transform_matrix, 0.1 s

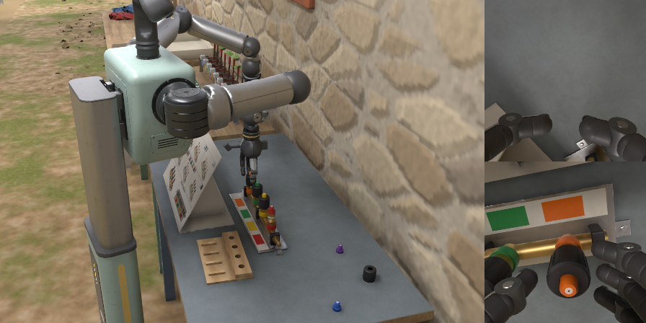R 421 87 115, -1 -2 -100, 30 96 -2, 50, tips 0 -33 144, 23 30 146, 0 34 147, -23 32 146. L 559 346 198, 1 0 -100, 63 -77 1, 20, tips 0 20 129, 23 -102 129, 0 -18 130, -23 -102 129. Base. Camera -346 -1374 1006, 40 80 -45, 89 -45 0
right matrix: -0.955 0.295 -0.008 0.421 0.295 0.955 -0.016 0.087 0.003 -0.017 -1.000 0.115; gripper: 0.050; thumb: 0.000 -0.033 0.144; index: 0.023 0.030 0.146; middle: 0.000 0.034 0.147; ring: -0.023 0.032 0.146
left matrix: 0.773 0.634 0.007 0.559 0.634 -0.773 -0.004 0.346 0.003 0.008 -1.000 0.198; gripper: 0.020; thumb: 0.000 0.020 0.129; index: 0.023 -0.102 0.129; middle: 0.000 -0.018 0.130; ring: -0.023 -0.102 0.129
base: 0.000 0.000 0.000

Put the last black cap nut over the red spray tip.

right matrix: -0.955 0.295 -0.007 0.421 0.295 0.955 -0.016 0.086 0.002 -0.017 -1.000 0.117; gripper: 0.047; thumb: 0.000 -0.032 0.145; index: 0.023 0.031 0.146; middle: 0.000 0.031 0.147; ring: -0.023 0.031 0.147
left matrix: 0.773 0.634 0.007 0.560 0.634 -0.773 -0.003 0.346 0.004 0.007 -1.000 0.198; index: 0.023 -0.103 0.129
